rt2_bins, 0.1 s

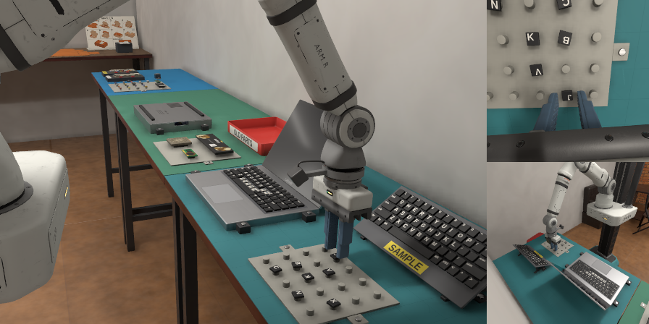R 623 43 832, -1 0 -100, -20 98 0, 26. Base. Camera 275 -680 1256, 22 92 -32, 97 -23 1

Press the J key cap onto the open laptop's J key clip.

0 128 128 126 128 128 128 195 128 128 128
